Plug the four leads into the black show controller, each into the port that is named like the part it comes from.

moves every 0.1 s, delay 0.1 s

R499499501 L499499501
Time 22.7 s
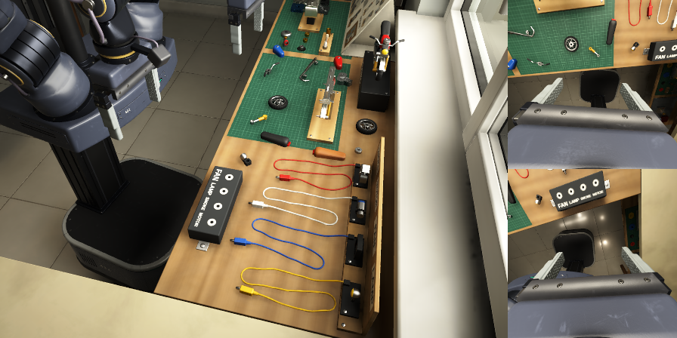C547 R447622394500600500459500409110e375534407 L497626471500600500459500409110e456536530

B505501500
B517503500
R501500500 B534506500
B547509500
B554510500
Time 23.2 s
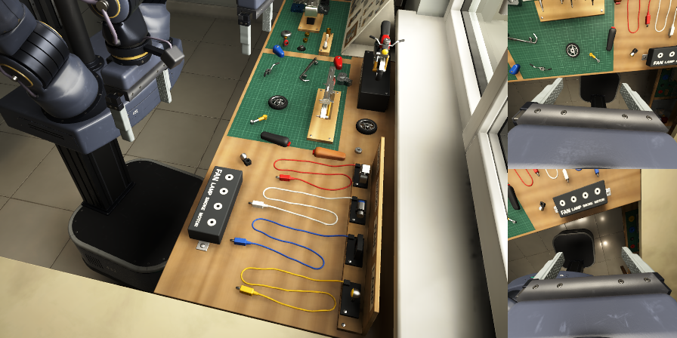C547 R455622392500600500459500409110e382534405 L505625469500600500459500409110e462536528

L502501500 B551510500
B542508500
B528505500
hold
hold
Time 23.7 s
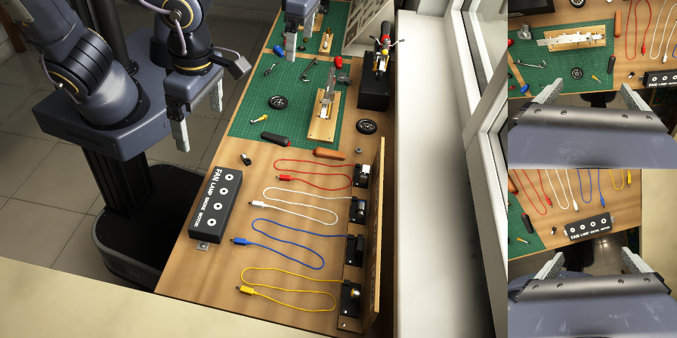C547 R477622387500600500459500409110e405534400 L528626464500600500459500409110e485536523

hold
hold
hold
hold
hold
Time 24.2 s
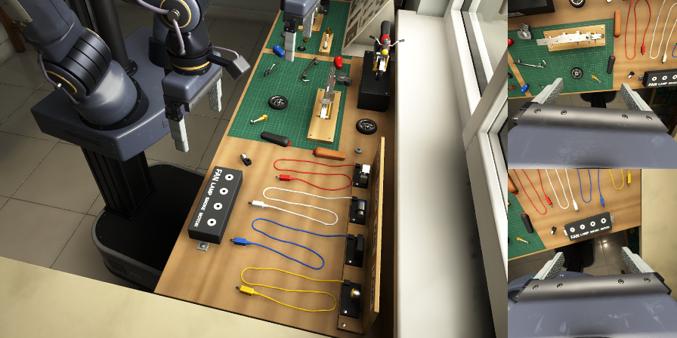C547 R477622387500600500459500409110e405534399 L527626464500600500459500409110e485536523

R500501502500500501460
R507508505501497505460
R515517509502495510460
R523526514503494513500
R528532517503494513460
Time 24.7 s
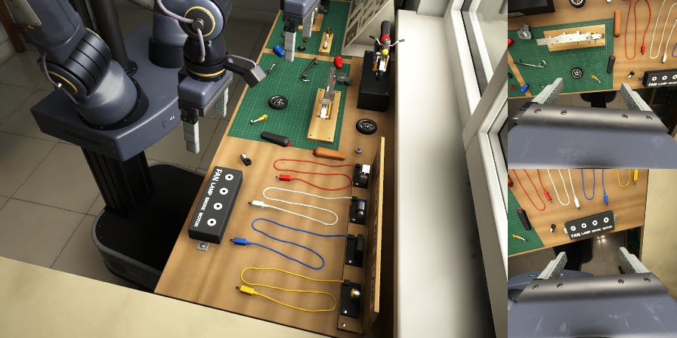C547 R481627389490599502463498407093e413535397 L527626464500600500459500409110e486536523

R530535519503494513460
R530535519503493513460
R530536519503493513467
R531537519503494512500
R530537518503494512500
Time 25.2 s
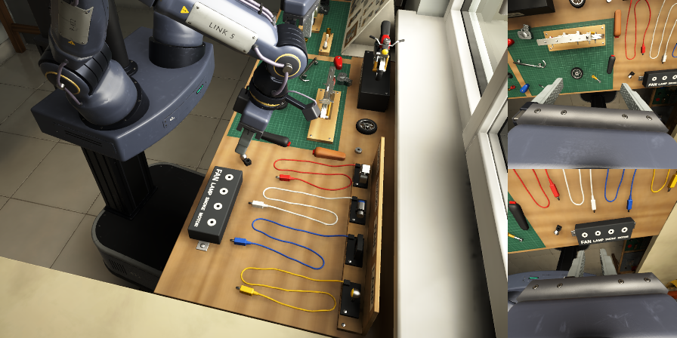C547 R497645399466594505475496403024e447547391 L527626464500600500459500409110e485536523

R530537518503494513500
R529537518503494513500
R528537518503494512500
R526536516503493512500
R523532513503493512500
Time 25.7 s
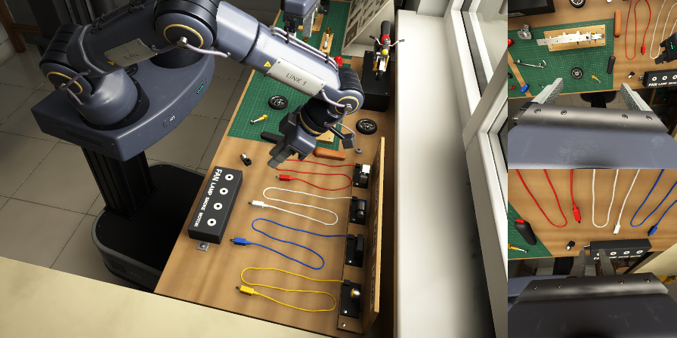C547 R513665408444583505487497401024e476572396 L527626464500600500459500409110e485536523

R516526509503494512500
R510521506502494512500
R504511503501496507500
R501504502501499503500
R499499500
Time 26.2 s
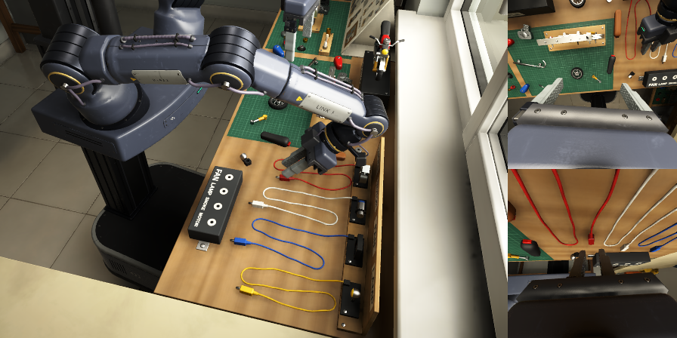C547 R519676411430571502497500400024e490598407 L527626464500600500459500409110e485536523

R499500500500500500500
hold
hold
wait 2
R498499500
R497498500
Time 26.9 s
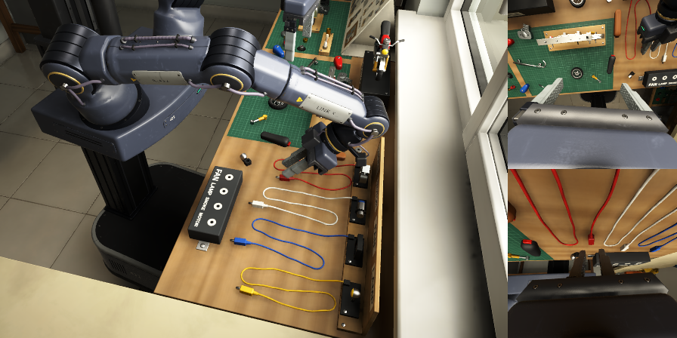C547 R519676411429571502496500400024e490599407 L527626464500600500459500409110e485536523

hold
hold
hold
R499508501500504500500
R499516501500508500500
